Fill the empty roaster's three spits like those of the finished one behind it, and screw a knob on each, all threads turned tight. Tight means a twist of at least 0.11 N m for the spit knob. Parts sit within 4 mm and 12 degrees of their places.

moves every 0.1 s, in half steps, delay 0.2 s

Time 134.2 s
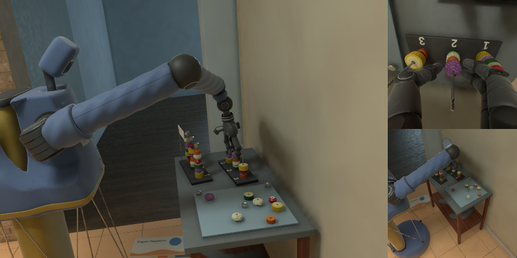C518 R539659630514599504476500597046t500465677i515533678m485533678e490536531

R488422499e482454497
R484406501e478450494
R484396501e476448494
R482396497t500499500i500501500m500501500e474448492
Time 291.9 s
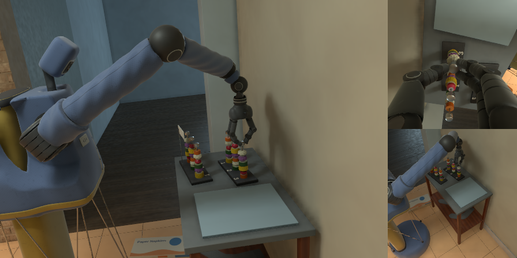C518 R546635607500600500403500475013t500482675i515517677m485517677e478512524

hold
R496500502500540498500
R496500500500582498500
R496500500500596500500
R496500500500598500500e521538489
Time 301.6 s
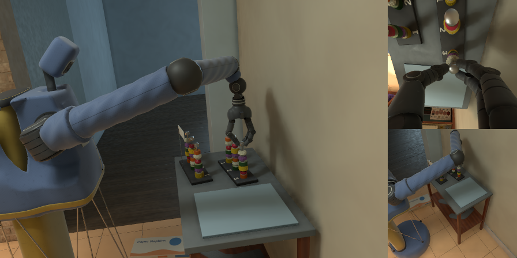C518 R545635606500600500600500508013t500482676i515516677m485518678e490538513

hold
R498498502500502500500t500505498i500496499m500494498e500496506
R498500502500504500500t500501500i500499500m500499500e497490508
R498500502500500500500t500499500i500501500m500501500
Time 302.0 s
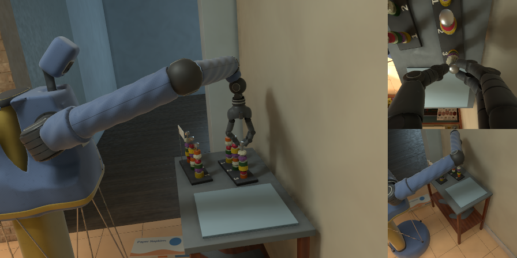C518 R545635606500600500600500503013t500482676i515517677m485518678e490538513

R498500502500488500500t500497500i500503500m500503500
R498500500500454500500t500496500i500504500m500503500
R498500500500420500500t500496500i500504500m500504500e495484508
R498498500498404502500i500503500
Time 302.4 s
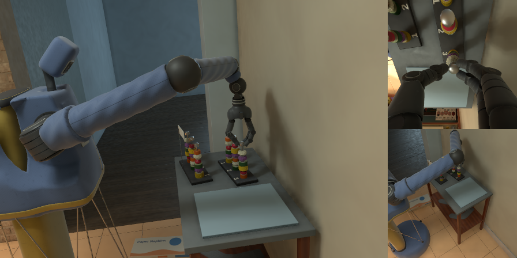C518 R545635606500600500599500510018t500479676i515519677m485521678e489536513

R498494500500402500500t500498500i500503500m500502500
R500496500500402500500t500498500e491476509
R500498500500402500500i500502501m500501500
R500496502500404500500t500498501e491476515
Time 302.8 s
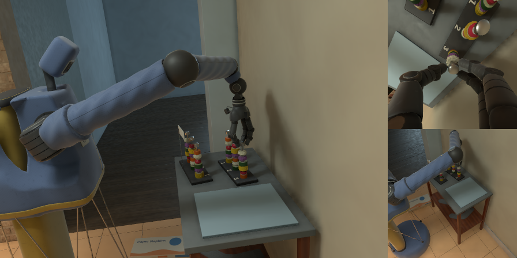C518 R545636606500600500568500574025t500476676i515523677m485524678e487532514

R500498502498404502500
R500496502500404500500e489474519
R500496502500404500500
R500494500500402500500
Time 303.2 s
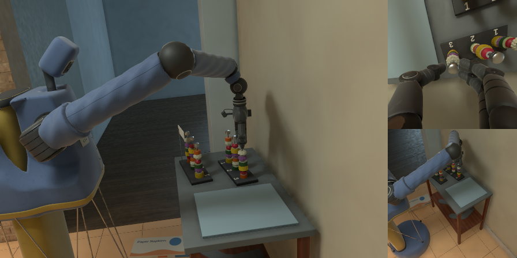C518 R546636606500600500499500600029t500473677i515525678m485525678e485525517

R500496502500402500500e489474521
R500498504500400500500
R498496504500398500500
R498496504500398500500e482468529
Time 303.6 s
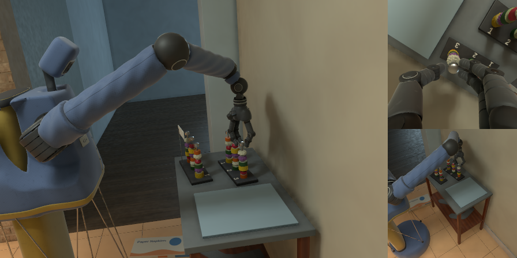C518 R546635606500600500431500572029t500473677i515525678m485525678e481518520

R498498504498398500500
R498496504498398500500
R498496504500398500500
R498496504500394500500e480470531
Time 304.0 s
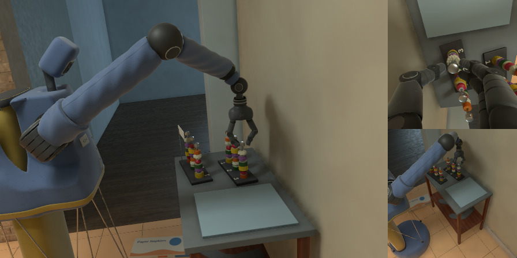C518 R546636607500600500400500502029t500473677i515525678m485525678e476510526

R498496504500394500500
R496496506500392500500e477470537
R496498502500394500500
R496496502500394500500
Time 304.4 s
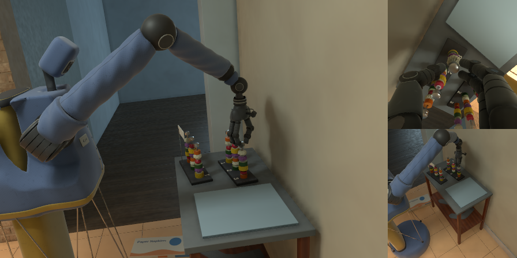C518 R546636607500600500430500428029t500473677i515525678m485525678e471502532

R498496502500398500500
R496496502500404500500
R496496502500408500500e495498512
R496498502500408500500e506508500
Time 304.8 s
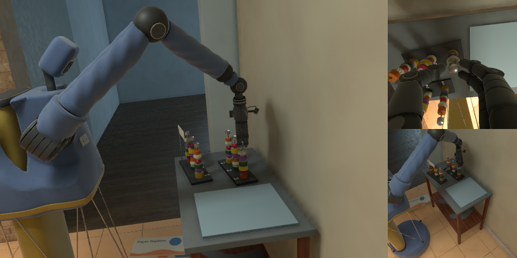C518 R546636607500600500503500400029t500473677i515525678m485525678e465495540

R496498500500408500500t500506500i500495500m500495500e508508499
R496498500498408500500e506508500
R496498500498408500500t500506500i500495500m500495500e506508502
R496498502500438500500i500495500m500495500
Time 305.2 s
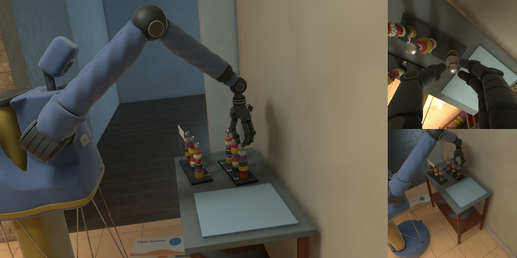C518 R545635607500600500568500427024t500476677i515522678m485523678e464494541

R498496502500478500500t500500499i500495500m500495500
Ri500495500m500500499
R498498502500504500500t500504499i500499499m500499499
R498498504500536500500t500509498i500497498m500496498
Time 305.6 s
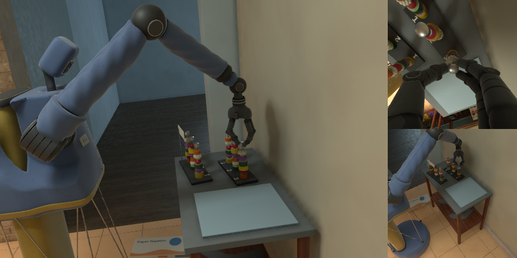C518 R545636607500600500590500456017t500478677i515517679m485518678e463494541

R498498504500576500500t500511497i500495498m500493498e537538464
R500498502500598500500i500494498m500492498
R500498500500606500500t500509496i500493497m500490497
R500498502500608500500t500511496i500492497
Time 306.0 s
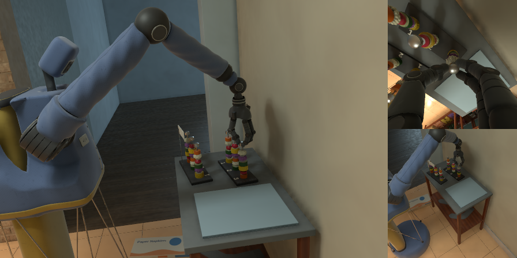C518 R545635607500600500567500425014t500481676i515516678m485519678e467497537

R498498502500606500500
R498498502500604498500
R498498502500602498500
R498498502500602500500
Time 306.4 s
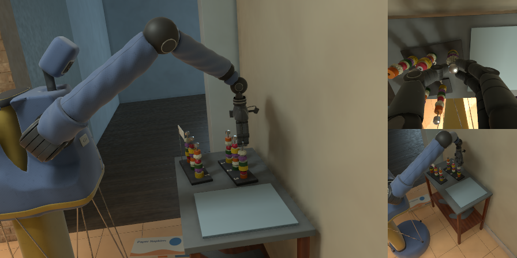C518 R546635607500600500490500400013t500481676i515516677m485518678e473505529

R498500502500602500500
R498500502500602500500e523540488
R496500502500602500500
R496500502500600500500
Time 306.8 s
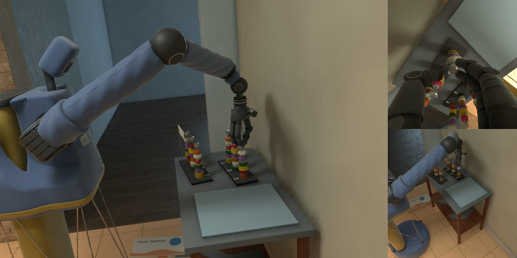C518 R546635607500600500422500437013t500481676i515516677m485518678e479514522

R496500502500598500500
R496500502500598500500e519536491
R496500502500598498500
R496500502500596498500
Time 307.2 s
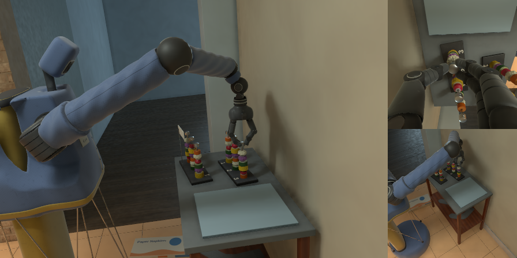C518 R546635606500600500400500509013t500481677i515515677m485518678e483522518

R496500502500596500500
R496500504500598500500e514532499
R496500504500598500500
R496500504500596500500
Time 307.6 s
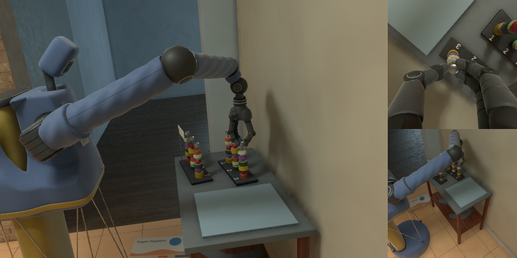C518 R546635606500600500434500575013t500481677i515515677m485518678e486528515

R496500504500596500500e512532499
R496500504500594498500
R496500504500590498500e508522501
R496500504500588500500e504510504
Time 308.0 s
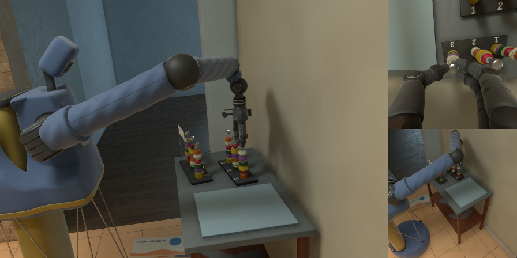C518 R546635606500600500502500600013t500481677i515515677m485518678e488534513

R496500504500586500500e501500508
R496500504500586500500e497490508
R496500504500586498500
R496500504500586498500
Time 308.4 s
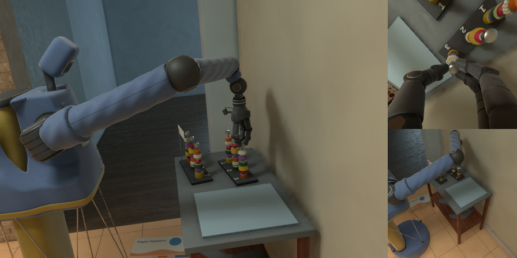C518 R545635606500600500564500577013t500481677i515515677m485518678e489536513

R498500504500590500500e510526503
R498500504500586500500
R496500502500554500500e504510502
hold
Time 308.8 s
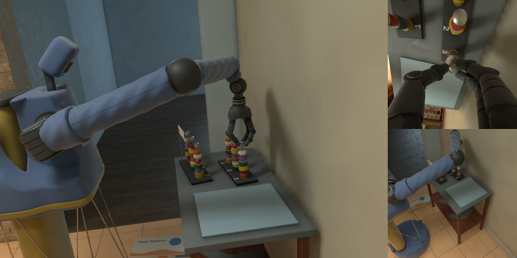C518 R545635606500600500598500519013t500481677i515515677m485518678e490538513

hold
hold
R498500502500502500500t500506498i500497499m500495498
R498500502500504500500t500499500i500499500m500499500e497492508
R498500500498500500500t500498500i500501500m500501500
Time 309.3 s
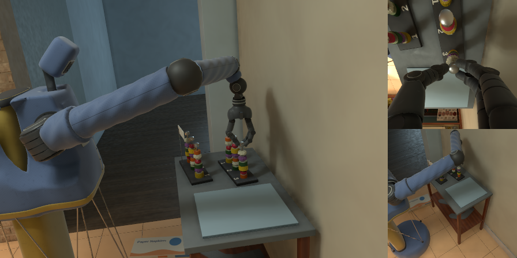C518 R545635607500600500600500504013t500482676i515516677m485518678e490538513

R498500500498488500500t500498500i500503500m500503500
R498500500500454500500t500497500i500504500m500504500
R498500498500418500500t500494500i500507500m500506500e496486504
R498498498500404500500i500508500
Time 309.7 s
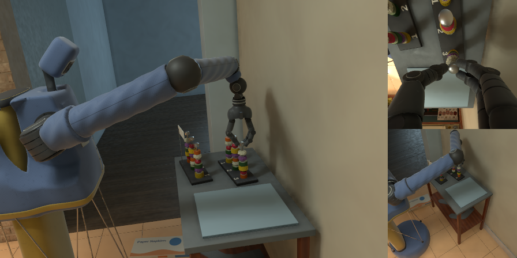C518 R545635607500600500600500505017t500479677i515517677m485520678e489536514

R498496502500404500500i500507500m500502500e491476509
R498496502500404500500i500502501
R500496502500404500500
R500496500500404502500e491474515
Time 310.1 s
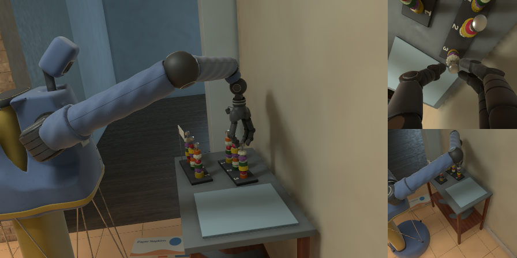C518 R545636606500600500574500567029t500474677i515526678m485525678e487531514

R500498500498402502500i500499500
R500496502500402500500
R500498502500402500500e489476515
R500496502500404500500
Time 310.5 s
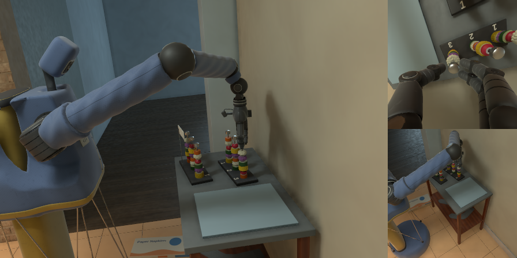C518 R546636606500600500509500600030t500473677i515525678m485525678e485525517

R500496504500402500500e486472523
R500496504500400500500
R498496504500400500500
R498496502500400500500e482468527
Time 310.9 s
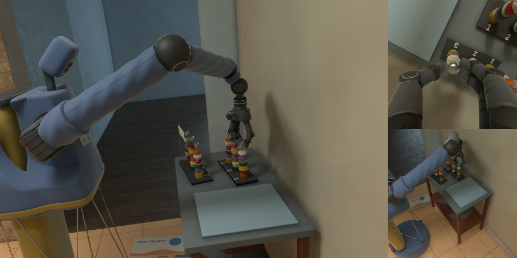C518 R546636606500600500438500578029t500473677i515525678m485525678e481518520

R498498504500398500500
R498496506500398500500
R498496504500396500500
R498496504500396500500e478468535
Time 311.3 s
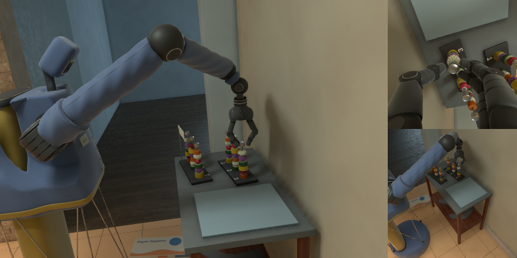C518 R546636606500600500401500511029t500473677i515525678m485525678e477510525

R498496502500394500500
R496496504500394500500
R496496504500394500500
R496498504500394500500e475474540
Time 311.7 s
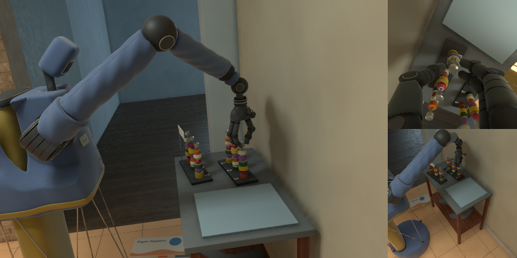C518 R546636607499600500424499436029t500473677i515525678m485525678e471502532

R498496502500398498500
R496496502500404500500e488488523
R496496500500408500500e500500506
R496500500500408500500e506506500
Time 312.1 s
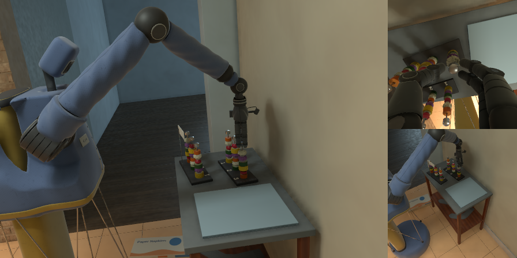C518 R546636607500600500494500400029t500473677i515525678m485525678e465495541

R496498502500408500500t500505500i500494500m500495500e506508500
R496496502500406500500e506508500
R496498502498410500500t500505500i500494500m500495500e506508502
R496496502498440500500t500505500i500494500m500495500
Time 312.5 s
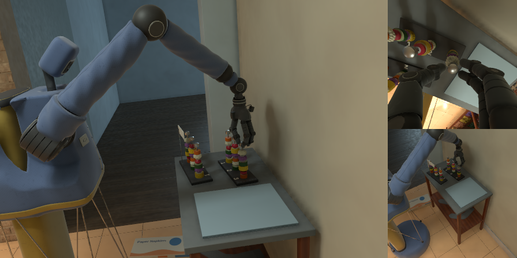C518 R546636607500600500561500421027t500474677i515524678m485524678e464494541

Rt500501500i500494500m500495500
R498498502500496500500i500494500m500499500
R498498500500502500500t500505498i500497498m500497498
R498498502500536500500t500510496i500495497m500494497
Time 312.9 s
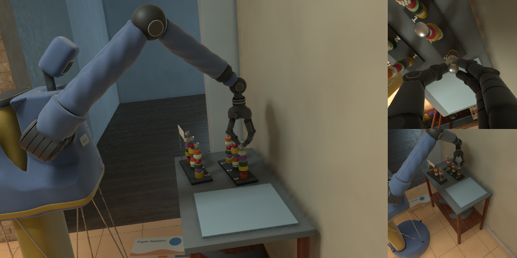C518 R545636607500600500590500456017t500479677i515517679m485519678e463494542

R498498504500578500500t500513495i500493496m500492497e537540460
R500498502500600500500i500492497
R500498502502606500500t500511496m500491497
R500498502500606498500
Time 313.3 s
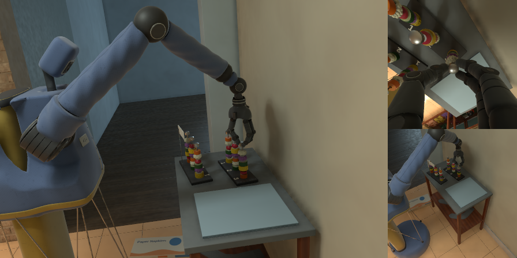C518 R545636607500600500573500432014t500481676i515516678m485518677e467497537

R500498502500606498500
R498498502500606500500
R498498502500604500500
R498498502500602500500
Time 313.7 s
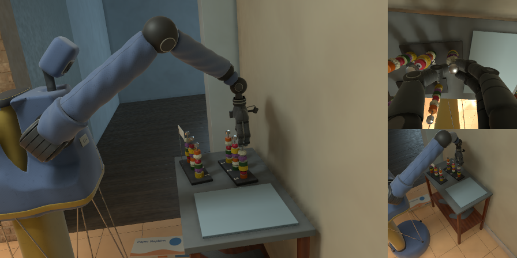C518 R546636607500600500500500400013t500481676i515516678m485517677e474505528

R498498502500602500500e523538486
R498498500500602500500
R498498502500600498500
R498498502500600498500
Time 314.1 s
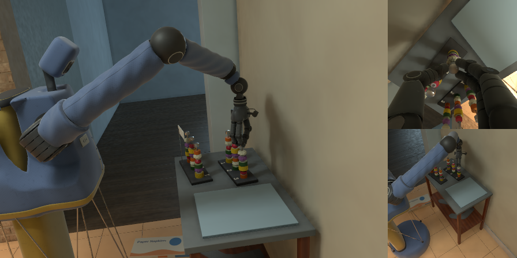C518 R546636607500600500429500430013t500481676i515516678m485517677e479514523

R498498500500600500500e519536491
R498500502500596500500
R496500502500596500500
R496498502500598500500
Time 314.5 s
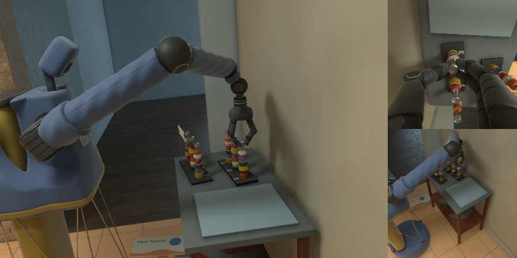C518 R546635606500600500400500500013t500481676i515516678m485518677e483521518

R496500502500596500500e514532495
R496498502500596498500
R496498502498598498500
R496500502500598500500
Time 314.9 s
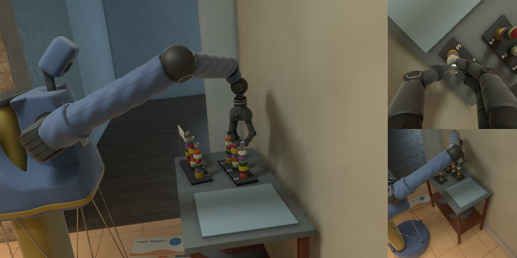C518 R546636606500600501427499568013t500481676i515516678m485517677e486528515

R496498502500596500500e512530499
R496498502500594500500
R496500502500592498500e510524501
R496500502500588498500e504510502
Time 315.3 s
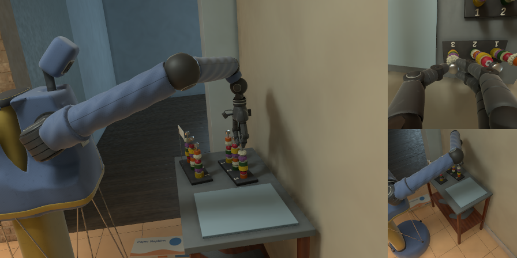C518 R546635606500600500493500600013t500481676i515515678m485517677e488534513

R496498502500586500500e501500508
R498498502500586500500e499492512
R498500502500586498500
R496498502500586498500e508520501
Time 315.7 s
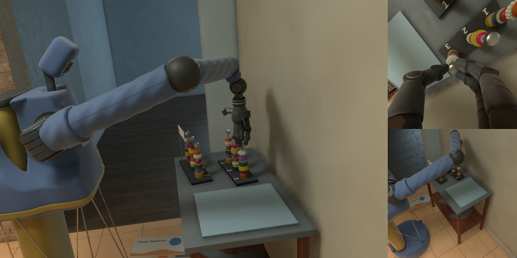C518 R545635606500600500558500582013t500481676i515516678m485518677e489536513

R498498502500590500500
R498500502500586500500e508518507
R498498502500554500500
hold
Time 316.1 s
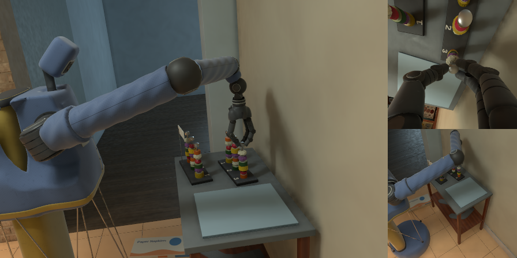C518 R545635606500600500596500528013t500481676i515516678m485517677e490538513

hold
hold
R496498500500502498500t500505498i500496499m500496499e500494504
R496498500500504498500t500499500i500499500m500499500e498488506
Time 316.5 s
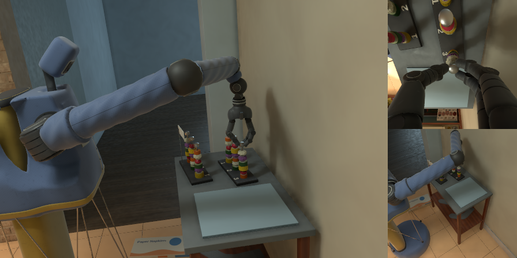C518 R545635607500600500600500504013t500481676i515516678m485517677e490539513

R496500500500500500500t500498500i500501500m500501500e499494508
R496500500500488500500t500497500i500503500m500503500
R498500500500454500500t500497500i500504500m500504500
R498500500498420502500t500495500i500508500m500506500
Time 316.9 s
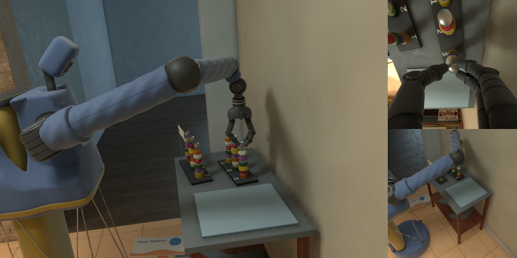C518 R545635607500600500600500502016t500479676i515517678m485519678e489537513

R498498500498404502500i500508500e493480514
R498496502500402500500
R498494500500404500500i500501500m500501500e489474509
R500496500500404500500
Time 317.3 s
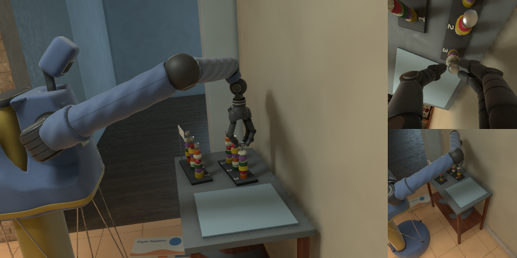C518 R545636606500600500585500552027t500475676i515524678m485524678e488533514

R500496502500404500500e491476515
R500498502500402500500
R500496502500402500500e491474517
R500498502498404500500
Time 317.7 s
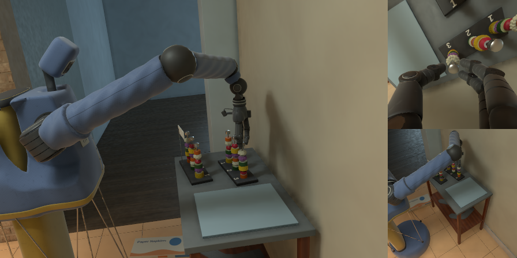C518 R546636606500600500527500596029t500474676i515525678m485525678e485527516

R500496502498404500500
R500496502500402502500e487472521
R500496504500398502500
R498496504500398500500
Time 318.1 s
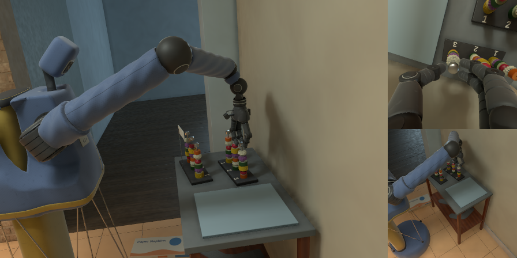C518 R546636606500600500454500589029t500474676i515525678m485525678e482520519

R498498504500400500500e482472523
R498496504500400500500
R498496504500398500500
R498496504500396500500e480470531
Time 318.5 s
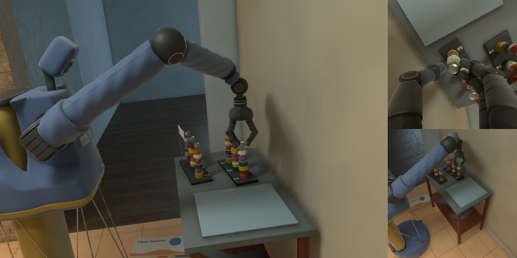C518 R546636606500600500405500531029t500474676i515525678m485525678e478512524

R498496504500396500500
R498496504500394500500
R496496504500394500500e477470537
R496496502500394500500
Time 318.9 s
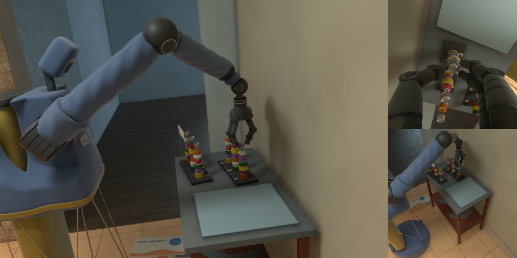C518 R546636607500600500412500453029t500474676i515525678m485525678e473505530

R496496504500392500500
R498498502500398500500
R496498502500404500500e486488527
R496496502500408500500e495496510
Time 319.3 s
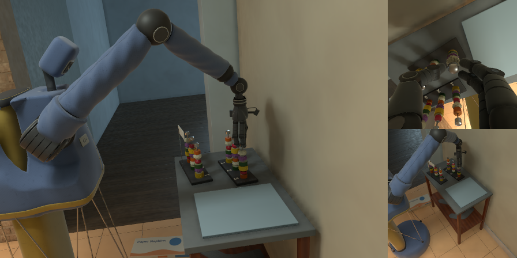C518 R546636607500600500475500403029t500474676i515525678m485525678e467497538

R496498500500408500500e504504500
R496498500500408500500t500504500i500495500m500496500e506506498
R496498502500408500500e506508500
R496496502498410500500t500504500i500495500m500496500e506508500
